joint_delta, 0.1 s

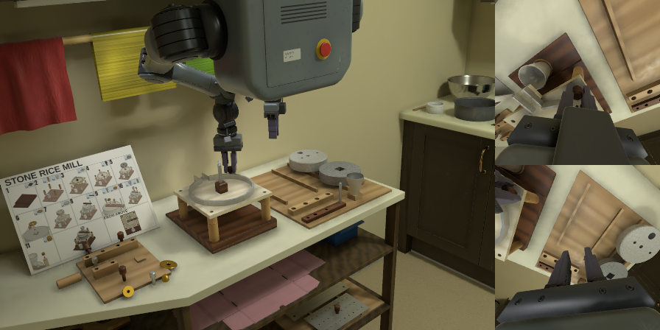R joints 92 51 -122 116 -61 -11 -71, 385 -267 242, 0 1 -100, 67 -75 -1, 28. L joints 73 -8 -113 68 -65 -8 126, 405 -80 153, -1 1 -100, -68 -73 0, 18. Torso joints 789. Base. Camera -893 720 776, 77 -52 -37, -58 -81 -6

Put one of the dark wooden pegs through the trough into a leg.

R500500500500500500500500 L489497493486510496491483 B500500500
